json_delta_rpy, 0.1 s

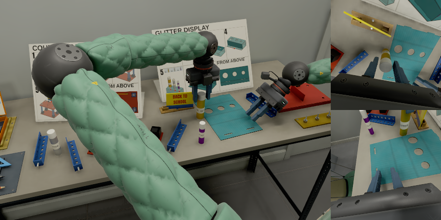R 587 -211 37, 13 70 -70, 98 -18 0, 27. L 711 -66 96, 0 0 -100, -18 -98 0, 41. Camera 11 438 679, 72 -36 -60, -47 -88 -3

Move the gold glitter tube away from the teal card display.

{"left": {"position": {"x": -0.1, "y": 0.0, "z": -2.3}, "grip": 0.36}}
